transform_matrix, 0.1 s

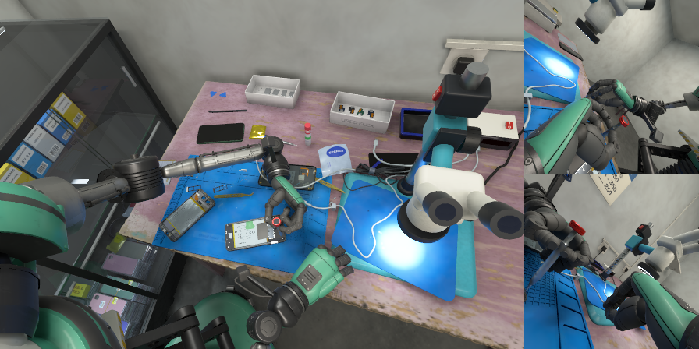R 495 46 49, 61 10 -79, 76 24 61, 0, tips 13 40 123, 22 48 125, 4 50 125, -12 51 122, -28 53 109. L 410 147 82, -81 -57 -14, -58 81 3, 0, tips 19 -38 106, 19 -54 107, 7 -45 63, -10 -43 56, -22 -41 51. Camera 362 -77 694, 13 52 -84, 88 -45 -15
right matrix: -0.249 0.756 0.605 0.495 0.966 0.239 0.099 0.046 -0.070 0.609 -0.790 0.049; gripper: 0.000; thumb: 0.013 0.040 0.123; index: 0.022 0.048 0.125; middle: 0.004 0.050 0.125; ring: -0.012 0.051 0.122; little: -0.028 0.053 0.109
left matrix: -0.097 -0.582 -0.807 0.410 -0.101 0.812 -0.574 0.147 0.990 0.026 -0.138 0.082; gripper: 0.000; thumb: 0.019 -0.038 0.106; index: 0.019 -0.054 0.107; middle: 0.007 -0.045 0.063; ring: -0.010 -0.043 0.056; little: -0.022 -0.041 0.051

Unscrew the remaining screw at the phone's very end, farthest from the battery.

right thumb: 0.015 0.042 0.123; index: 0.022 0.051 0.125
left matrix: -0.097 -0.582 -0.807 0.410 -0.102 0.812 -0.574 0.147 0.990 0.026 -0.138 0.081; thumb: 0.021 -0.053 0.097; index: 0.023 -0.040 0.096; ring: -0.011 -0.043 0.056; little: -0.021 -0.041 0.052
